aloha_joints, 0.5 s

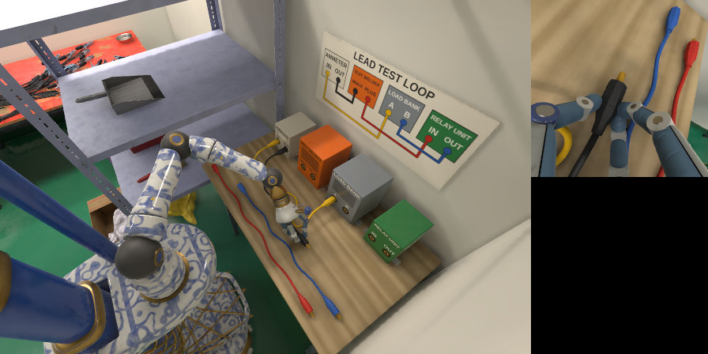R joints -56 75 -69 107 40 42 157, 506 -103 844, 1 -65 -76, -100 -2 1, 11, tips 0 -31 146, 5 1 147, -5 1 147. Torso joints 527. Base. Camera 247 -379 1708, 29 54 -79, 85 -52 -5
[-0.971, 1.317, -1.210, 1.865, 0.703, 0.738, 2.743, 0.08, 0.000, -0.031, 0.146, 0.005, 0.001, 0.147, -0.005, 0.001, 0.147, 0.527, 0.000, 0.000, 0.000]

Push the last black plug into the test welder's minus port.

[-0.989, 1.300, -1.240, 1.856, 0.681, 0.775, 2.749, 0.30, 0.000, 0.004, 0.127, -0.036, -0.021, 0.100, 0.036, -0.021, 0.100, 0.527, 0.000, 0.000, 0.000]
